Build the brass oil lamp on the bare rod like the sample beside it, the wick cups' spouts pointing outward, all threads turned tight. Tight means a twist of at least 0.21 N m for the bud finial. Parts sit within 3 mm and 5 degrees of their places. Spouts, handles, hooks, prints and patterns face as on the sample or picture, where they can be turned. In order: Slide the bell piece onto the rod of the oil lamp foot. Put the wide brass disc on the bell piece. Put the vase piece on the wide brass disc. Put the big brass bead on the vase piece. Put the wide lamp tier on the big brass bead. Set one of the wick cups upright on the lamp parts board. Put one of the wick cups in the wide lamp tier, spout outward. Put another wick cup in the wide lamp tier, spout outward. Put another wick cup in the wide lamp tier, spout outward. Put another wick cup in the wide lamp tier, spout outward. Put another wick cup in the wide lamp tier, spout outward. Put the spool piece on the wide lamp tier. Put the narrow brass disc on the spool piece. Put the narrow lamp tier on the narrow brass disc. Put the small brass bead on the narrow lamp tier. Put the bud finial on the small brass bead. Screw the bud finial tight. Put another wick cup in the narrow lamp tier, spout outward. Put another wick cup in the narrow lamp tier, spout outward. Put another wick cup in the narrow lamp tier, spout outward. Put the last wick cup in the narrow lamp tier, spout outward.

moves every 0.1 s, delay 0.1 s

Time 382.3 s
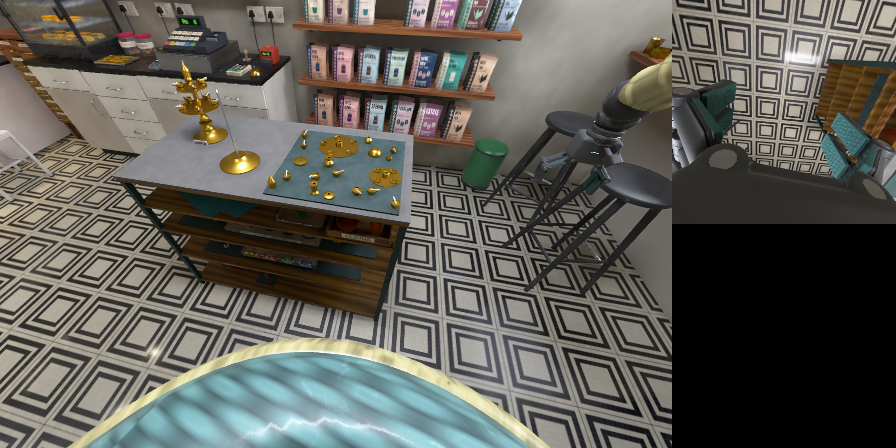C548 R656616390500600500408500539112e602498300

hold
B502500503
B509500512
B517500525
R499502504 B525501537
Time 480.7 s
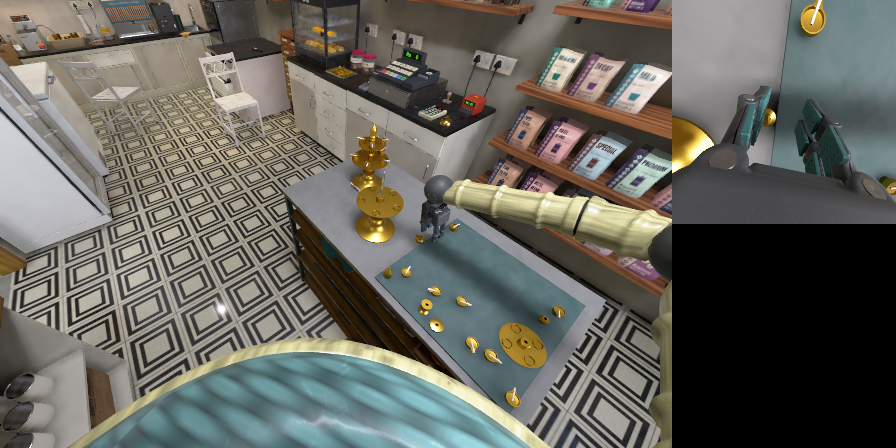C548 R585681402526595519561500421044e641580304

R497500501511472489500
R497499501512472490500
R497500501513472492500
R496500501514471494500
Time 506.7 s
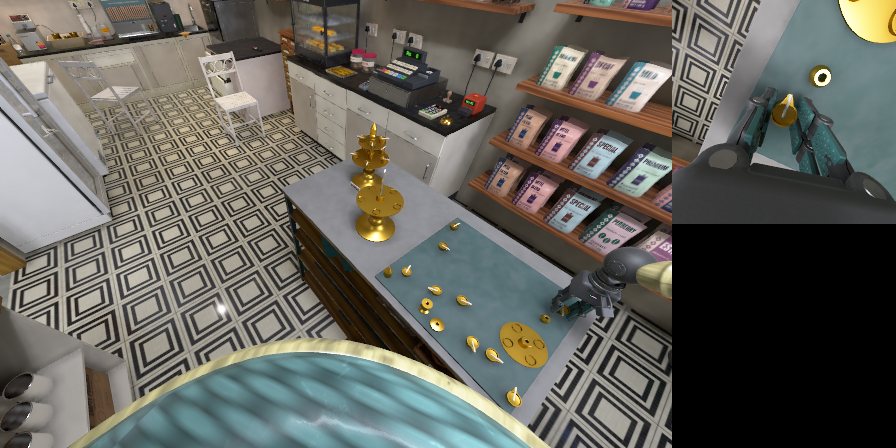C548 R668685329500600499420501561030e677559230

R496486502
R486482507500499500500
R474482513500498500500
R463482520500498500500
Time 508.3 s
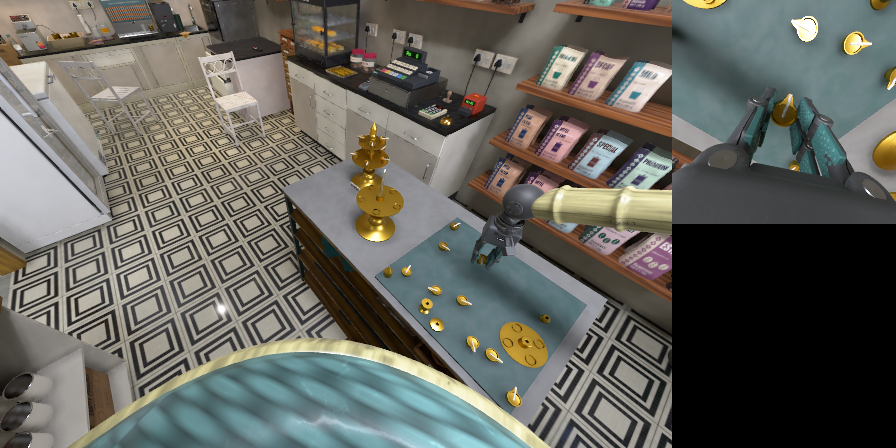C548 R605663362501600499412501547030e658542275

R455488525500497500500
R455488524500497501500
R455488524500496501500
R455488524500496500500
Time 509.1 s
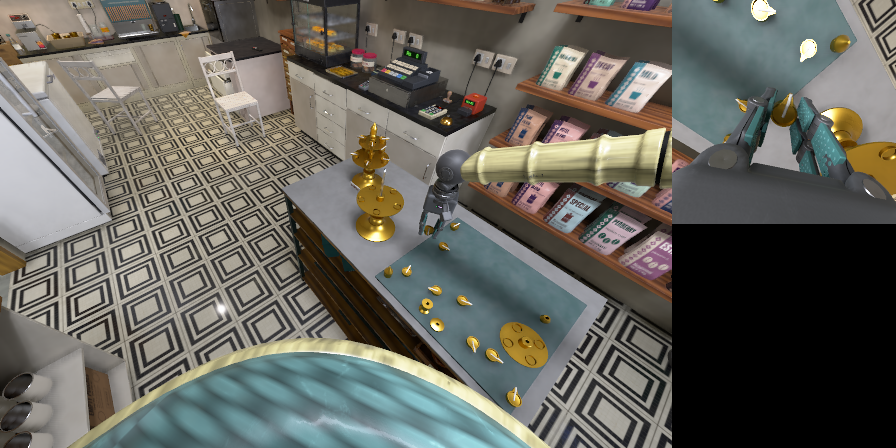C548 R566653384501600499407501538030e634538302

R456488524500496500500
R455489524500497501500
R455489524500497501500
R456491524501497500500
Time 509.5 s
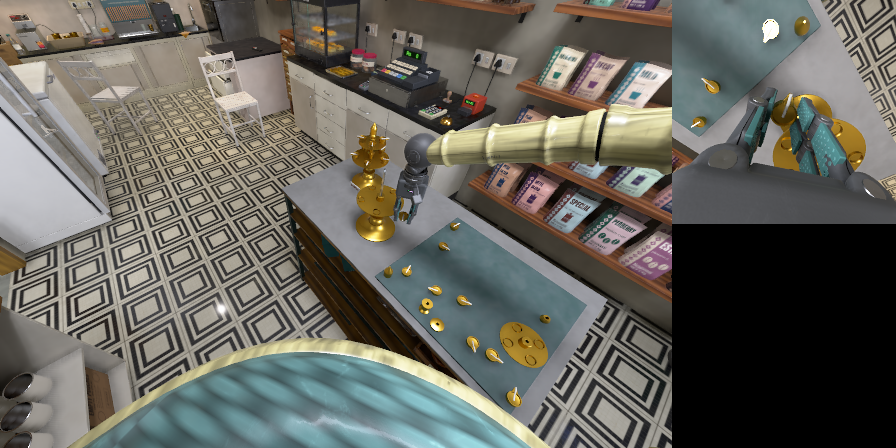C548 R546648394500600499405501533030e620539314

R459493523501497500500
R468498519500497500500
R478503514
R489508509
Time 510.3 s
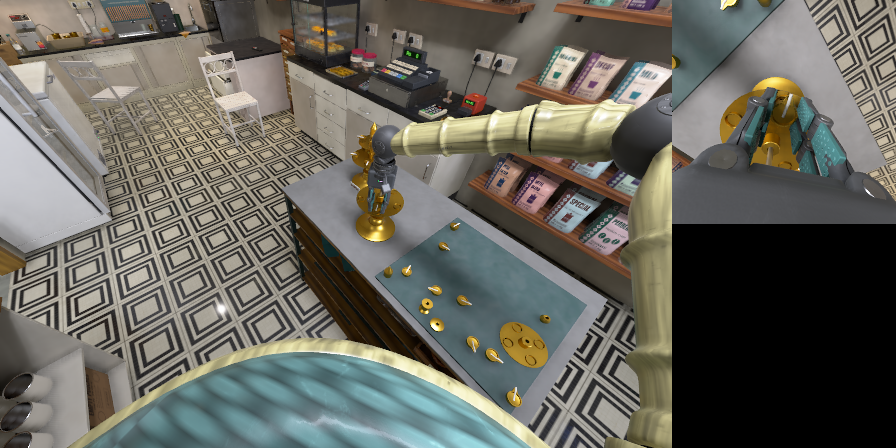C548 R531650404501600499404501529030e607544323

hold
R500501499
R500503498
R500505498
R500505499
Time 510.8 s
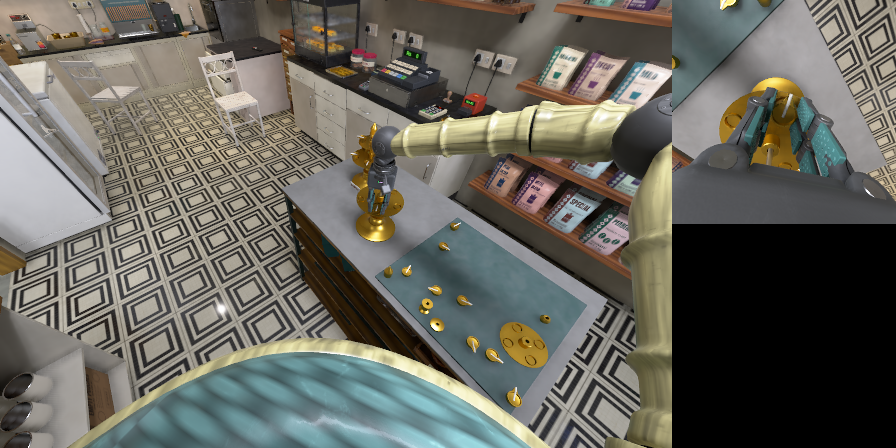C548 R531651403501600499404501529030e607544324

R500505500
R500505500
hold
hold
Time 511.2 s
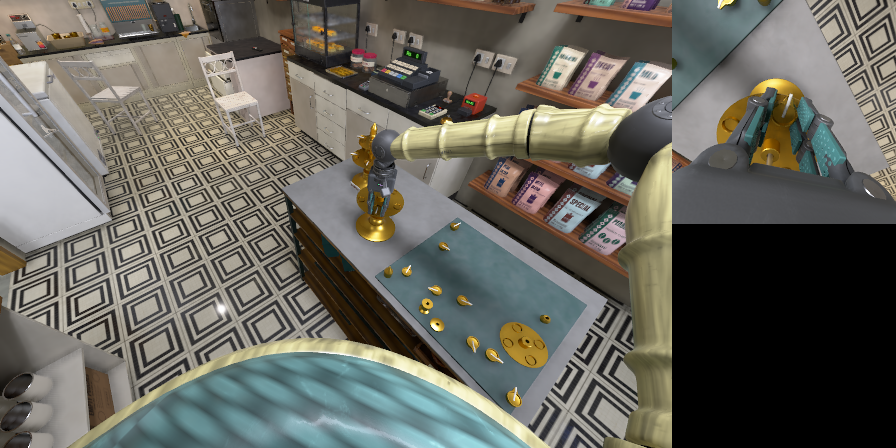C548 R531653403501600499404501529030e607545324

hold
R500500500500499500511
hold
hold
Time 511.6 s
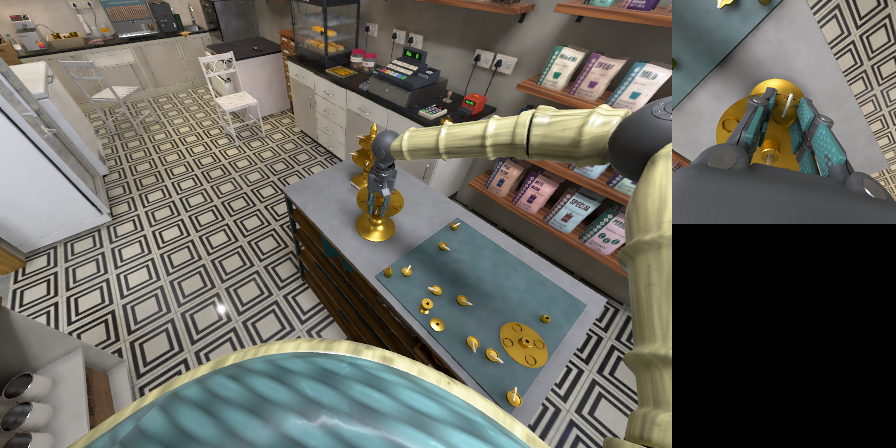C548 R531653403501600500404501528040e607545324

hold
R499497499
R499491498
R499483495500501500500
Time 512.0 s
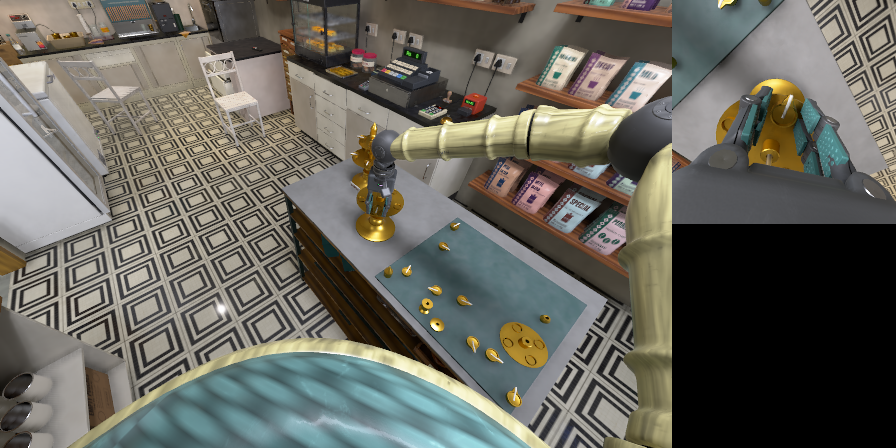C548 R531652403501600500404501528041e607544323

R501476491500503500500e504481492
R505476485500507500500
R511484478500513500500
R518496472500518500500
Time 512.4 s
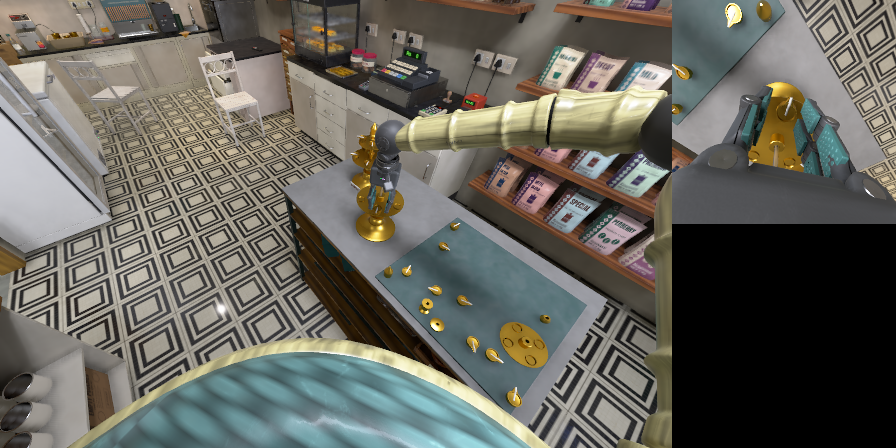C548 R534643397501600500408501539041e611536319

R525508467499523500500
R529517465499527501506
R529522466500528501500
R529524466500527500500e518492483
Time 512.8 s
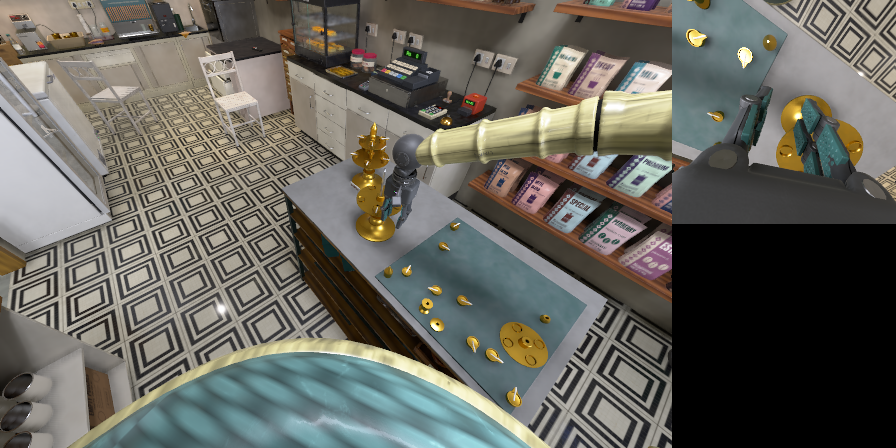C548 R547650381500600500432500574041e622531310

R528524467499527500500
R528524467499527500500
R529524467499527500500
R529524467499527500500
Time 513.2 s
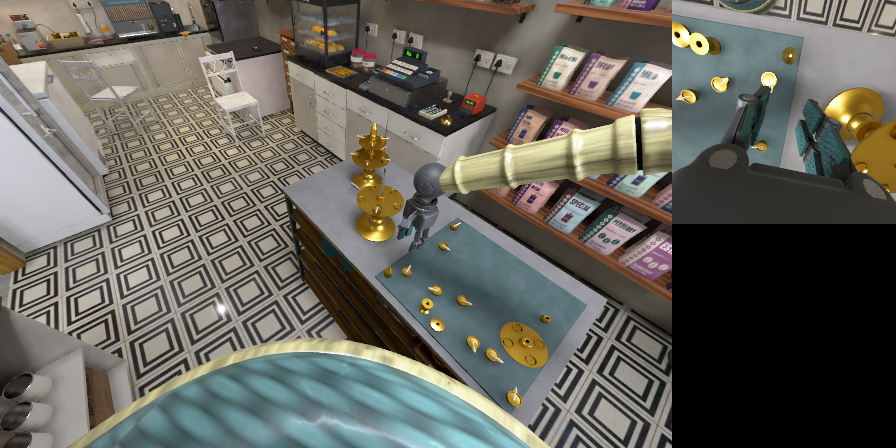C548 R558659368500600500462500593047e629529303

R529524467500527499500
R528525467500527499500
R527525468500526500500
R526526470499525500500
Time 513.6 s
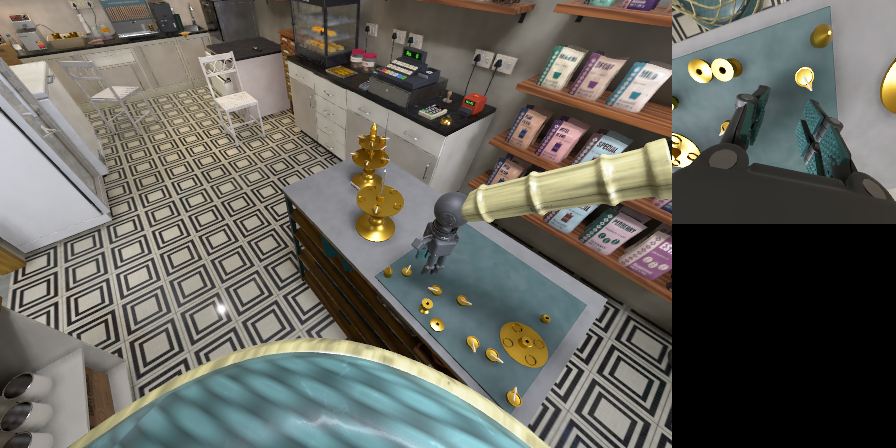C548 R570670354500600500502500600047e636529296

R522526474499521500500
R516525481500516500500
R508520489500509500500
R503514496
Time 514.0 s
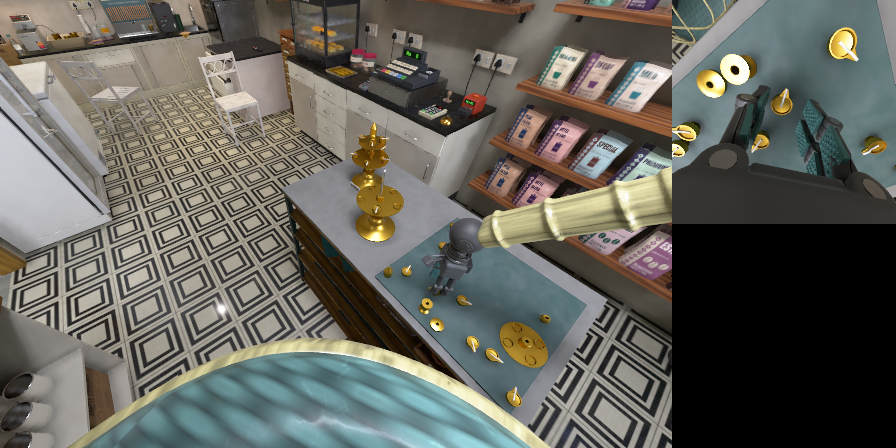C548 R578682345500600499526501596047e640533294

hold
hold
hold
R499500500
hold
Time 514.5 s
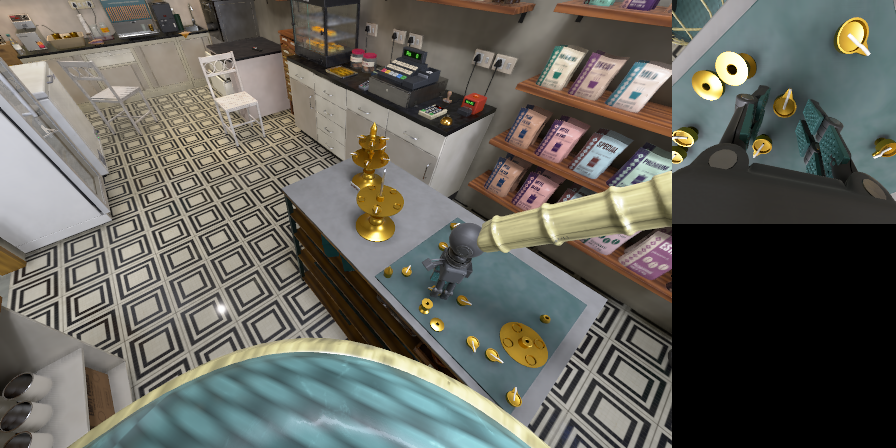C548 R578682345500600499526500597047e640534295

hold
hold
R499500500
hold
hold
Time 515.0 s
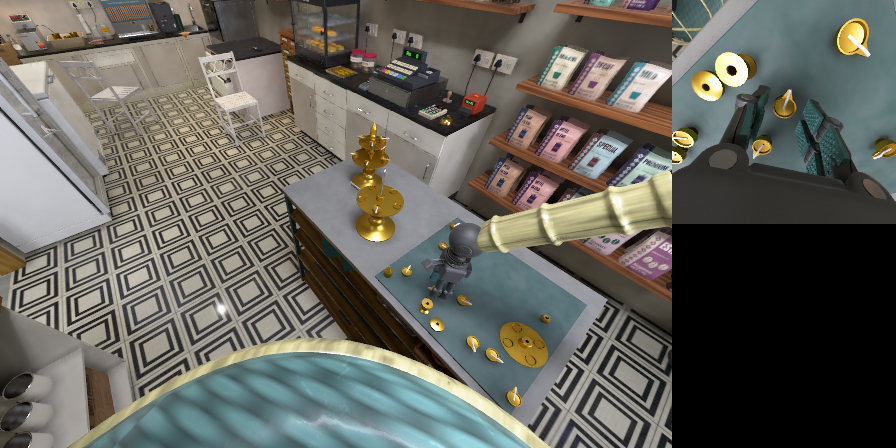C548 R578683345500600499526501597047e640534295

R500506500
R501511500500499500500
R501514500
R500512500500499500500
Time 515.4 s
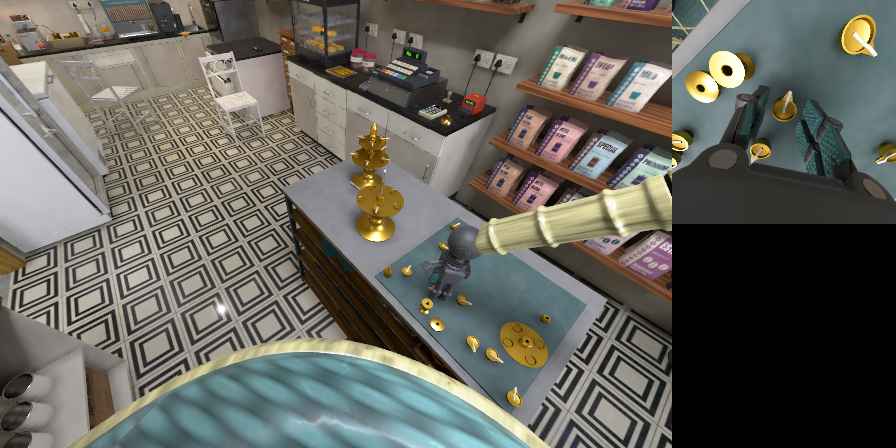C548 R578687345500600499525501597047e640537297

R500507500
hold
hold
R499500500500500500478
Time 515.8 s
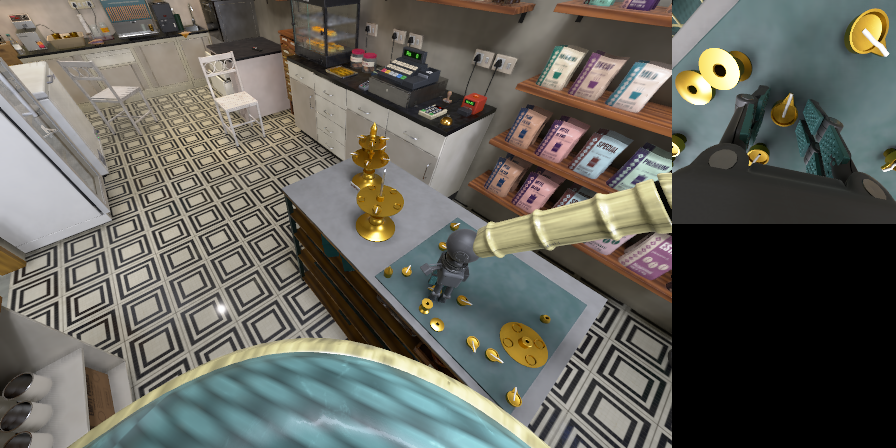C548 R578688345500600499525501597047e639538297

hold
hold
R500499500
R500498500
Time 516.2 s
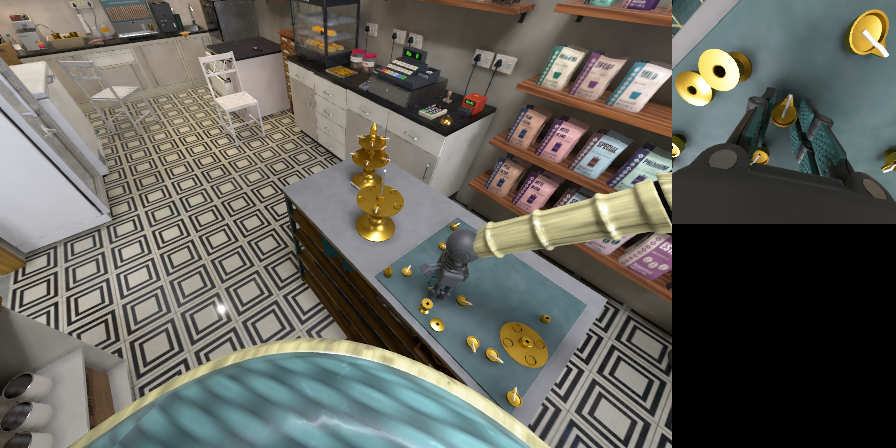C548 R578689345500600499525501597029e639538297

R500492500
R499484503
R499476513500503500500
R499471525500506500500
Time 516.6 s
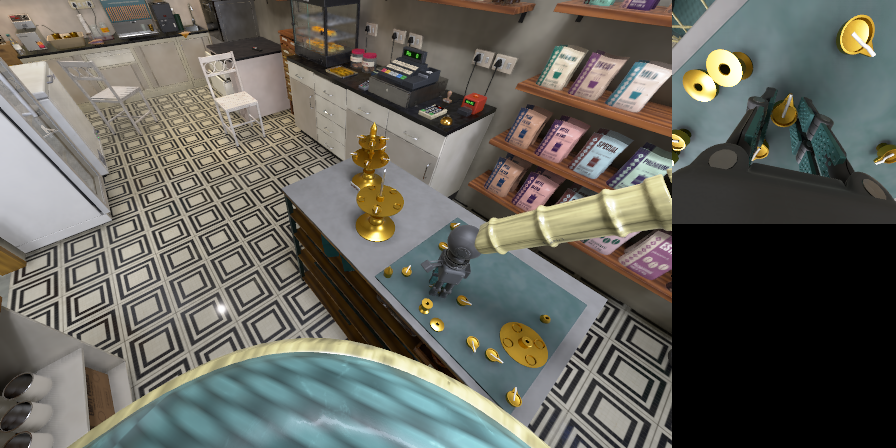C548 R578682348500600500526500597029e639535296

R498472537500508500500
R498474544500509500500
R498476547500510499500
R498477548500510499500
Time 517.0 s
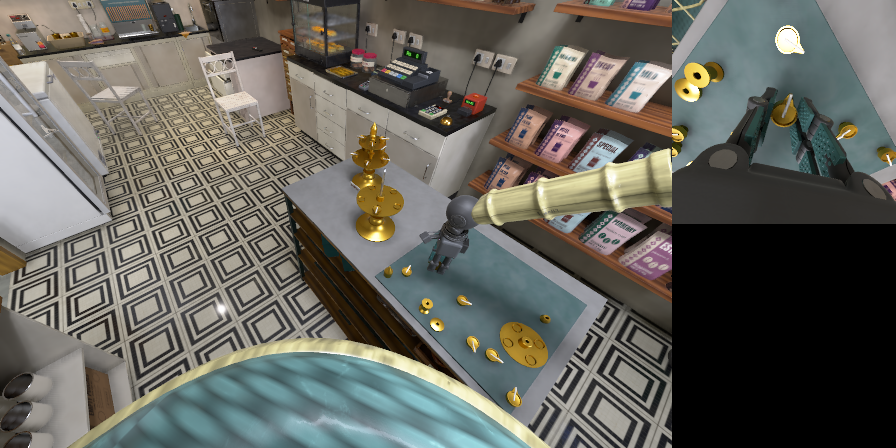C548 R577671365500600499539501592029e636532298

R498478548501510500500
R498478548501511500500
R498479548501511500500
R497479549501511500500
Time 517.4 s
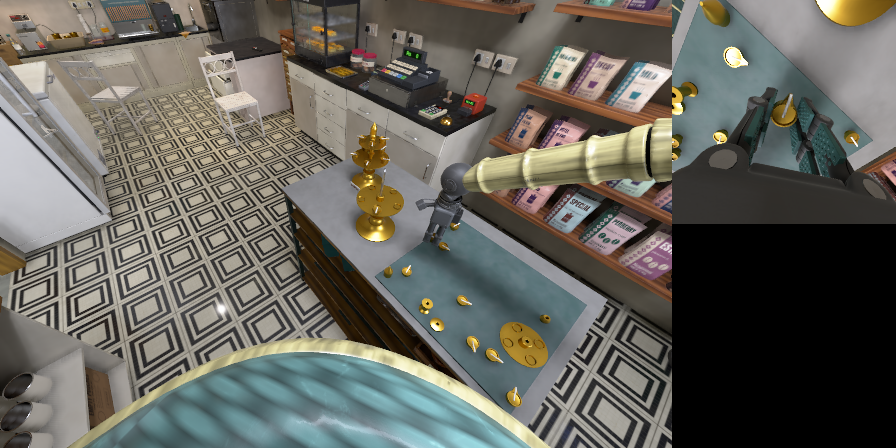C548 R576661386500600499553501585029e630533304

R496479549501511500500e478502519
R495478548500511500500
R492478548500511499500
R490479547501511499500
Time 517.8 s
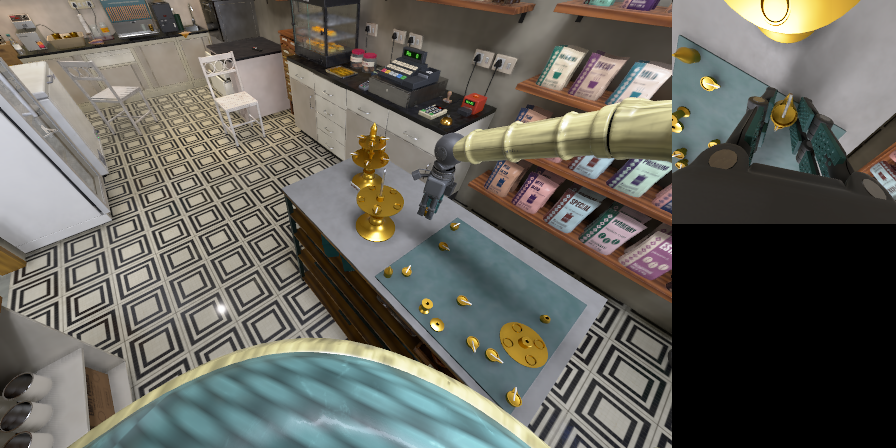C548 R574652407500600498567501575029e620535313

R486480546501512499500
R482479545501513500500
R475481542501513500500
R468483538501513500500
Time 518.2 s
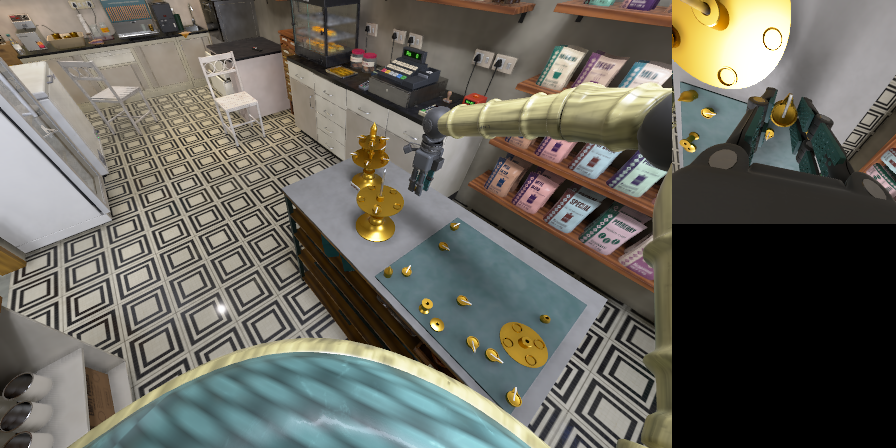C548 R566644427500600498579501561029e606540323

R460487529501513499500
R454491520501513499500e458500517
R450496512501511499500e460499514
R449499508501510500500e464501512
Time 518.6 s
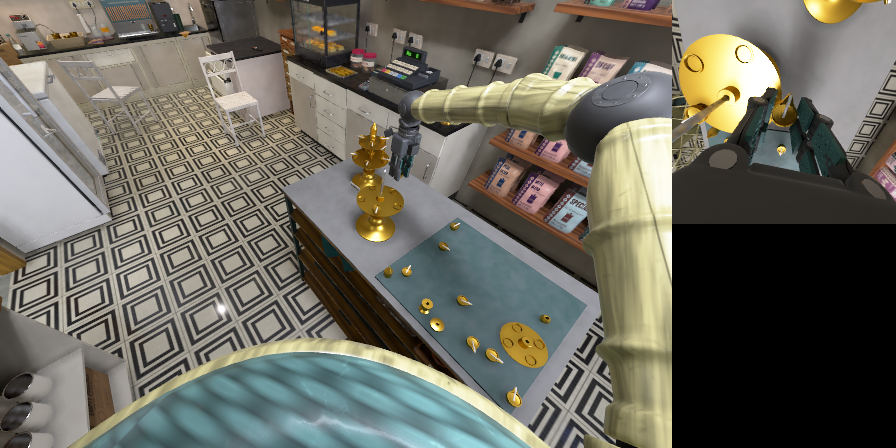C548 R547640437501600499589500545029e588541331

R453507504500510500500e468505510
R461513502500509500500e473508509
R476518499e485509506
R489518497500502501500e495508503
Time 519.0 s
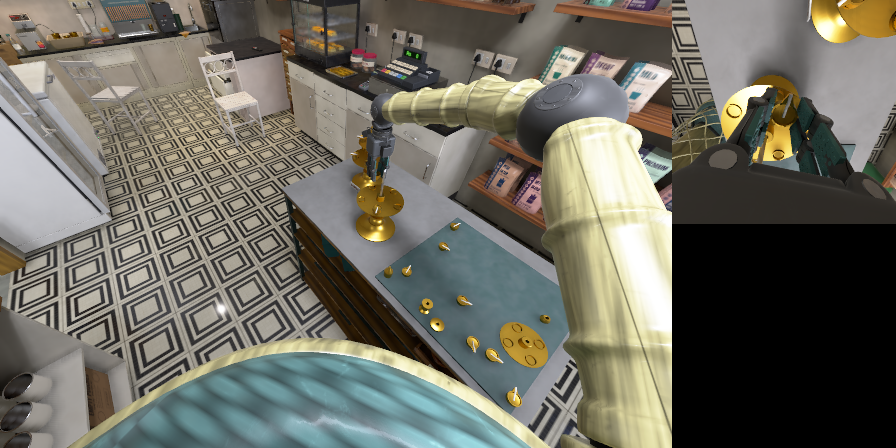C548 R531645437501600499594499534029e577544335

R498516496
R501513496
R501508497
hold
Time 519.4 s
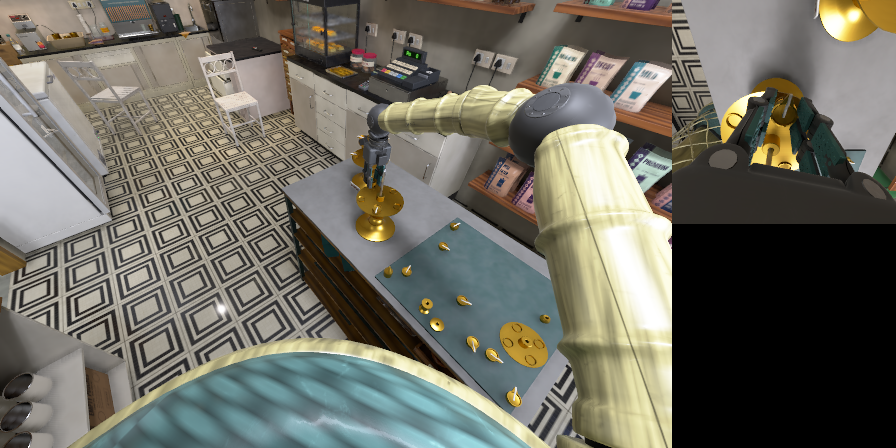C548 R530650436500600499594500533029e577546335

hold
R500499500
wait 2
R500499500
hold
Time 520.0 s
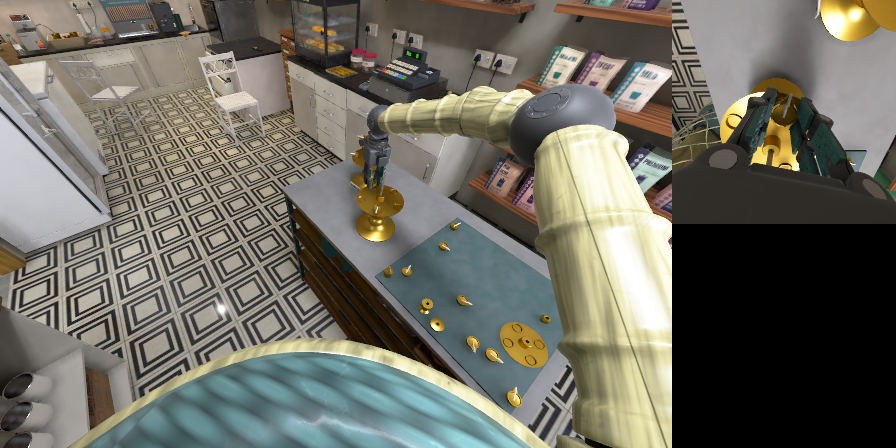C548 R530650436500600499594500533029e577546335

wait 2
R500501499
R501502499
R501504499
R500505500
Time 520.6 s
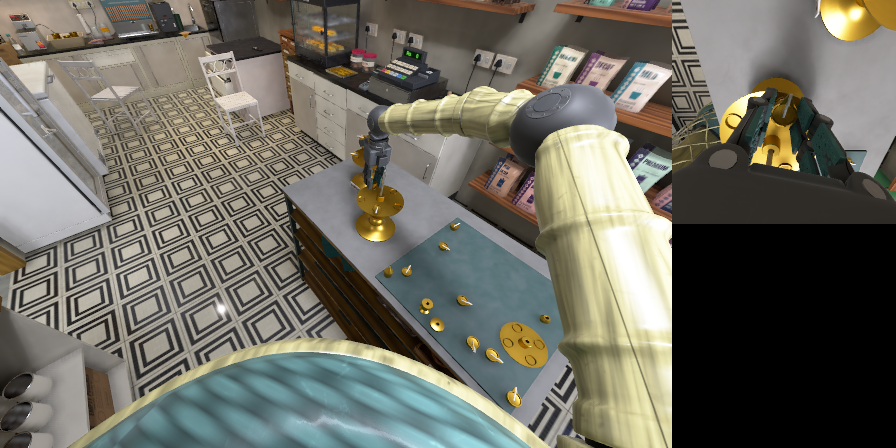C548 R531651436500600499594500533029e577547335

R500505500
R500504500
hold
hold
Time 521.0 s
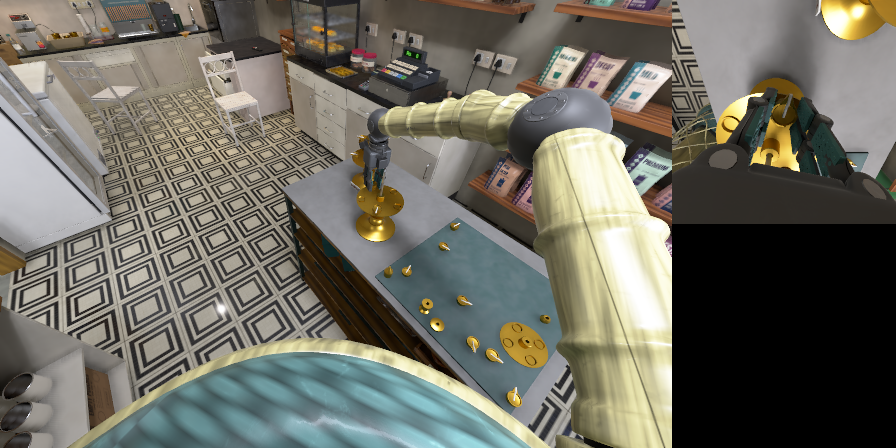C548 R531653436500600499594500533029e577548335

hold
hold
R500501500500500500511
hold
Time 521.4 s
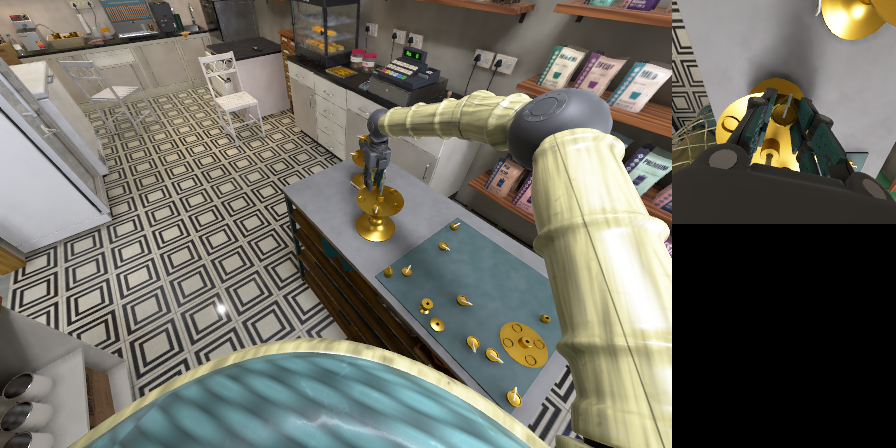C548 R531653436500600499594500533030e577548335

hold
hold
R499498500
R499491501
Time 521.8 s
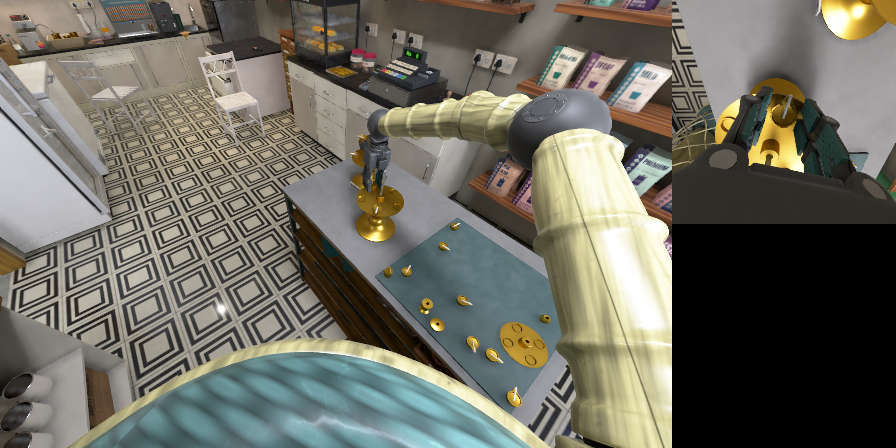C548 R531653436500600499594500533041e577548335

R499482504
R501471506501502500500
R504466505500504500500
R515470501500509500500
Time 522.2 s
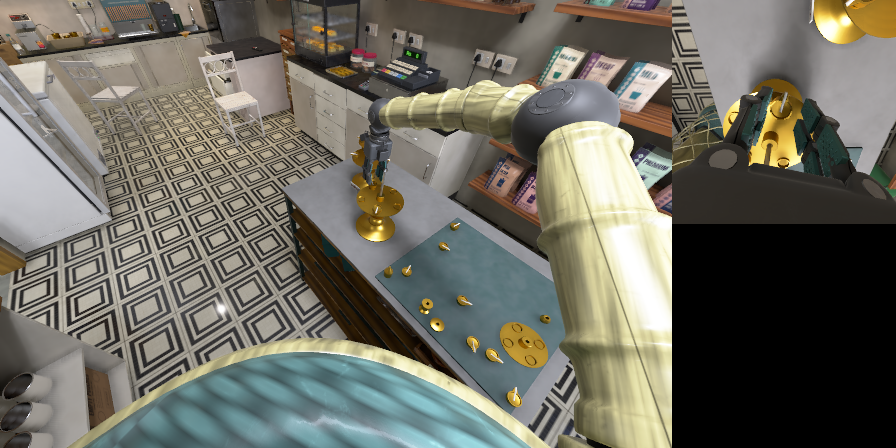C548 R531642438500600499595500530041e577543334

R527480497500514500506
R540494491500519500500e522484490
R547505487500522500500e527486488
R550513485500524500500e530491488
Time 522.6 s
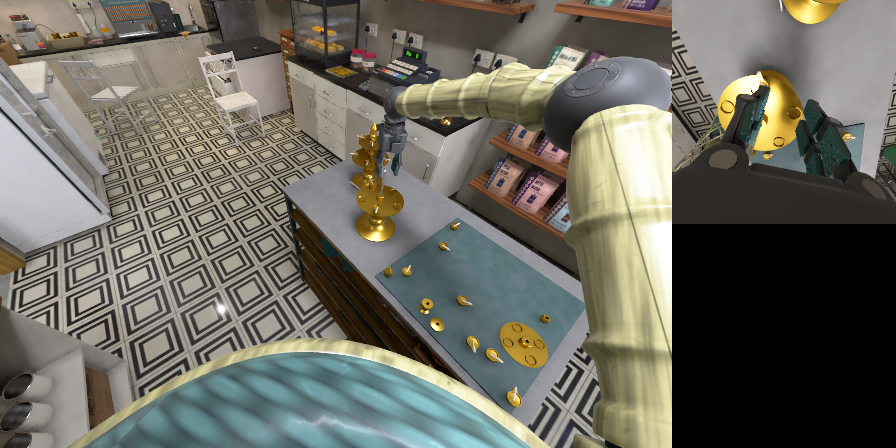C548 R547638435500600500600500504047e586536330

R549517485500524500500e528495489
R547520485500524500500e525497490
R547521486500524500500e523499491
R547522486500524500500
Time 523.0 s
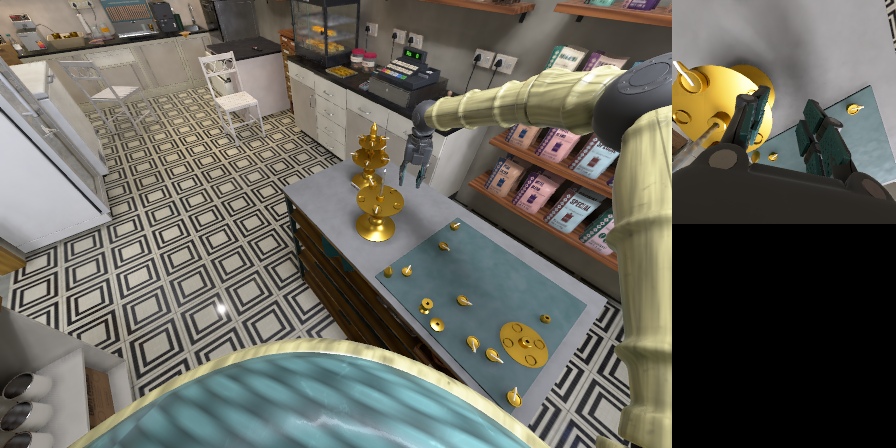C548 R568647429500600500595500468047e598535325

R547523486499524500500
R546523486499524500500
R546523486500524500500
R546524486500524499500
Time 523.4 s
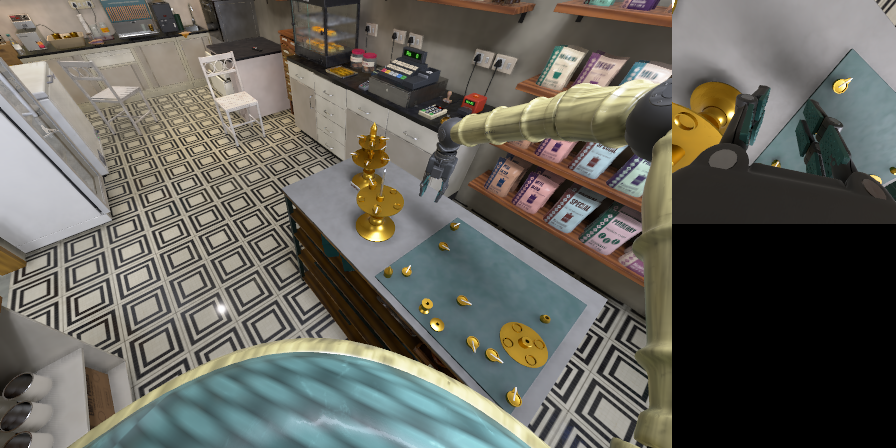C548 R588657423500600499577500436047e607537321

R545524486500524499500e514506495
R543527487500523500500e513508495
R541530488500521500500
R533535490500517500500
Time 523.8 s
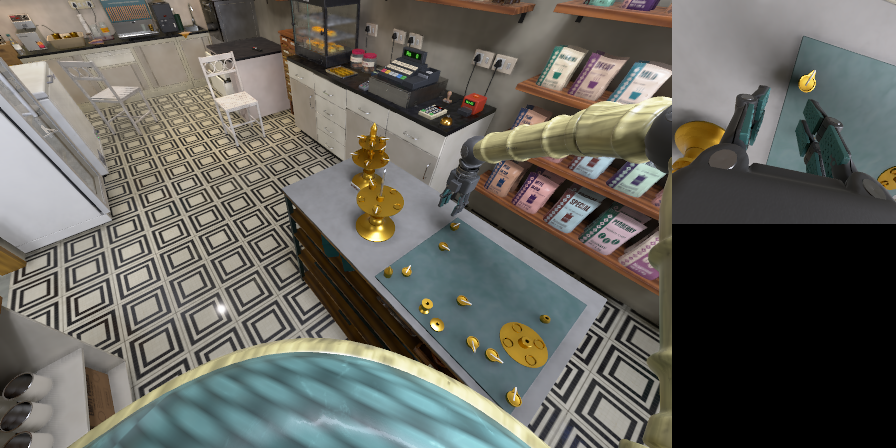C548 R607669417500600499551499414047e614542319

R525536492500513499500
R513530496500507499500
R503521499
R498511500
